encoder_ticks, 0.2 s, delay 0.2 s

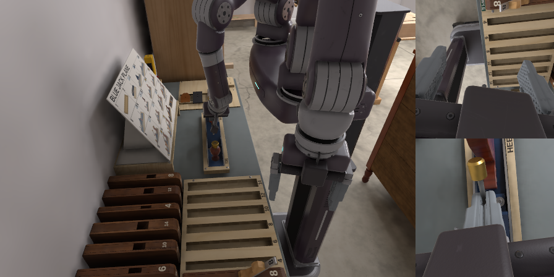R joints -41 50 49 93 106 -35 25, 276 -166 99, 11 -63 -77, -99 -9 -7, 5. L joints 75 5 24 126 1 24 -2, 131 444 322, 0 -1 -100, 96 -28 1, 94. Torso joints 934. Base. Camera 296 759 716, 1 -79 -62, -100 3 -5
1585,2622,2603,3106,3250,1648,2334,5,2898,2109,2326,3485,2056,2326,2031,94,934,0,0,2048

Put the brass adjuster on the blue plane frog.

1586,2623,2603,3105,3249,1647,2334,16,2899,2110,2326,3484,2056,2326,2031,94,934,0,0,2048
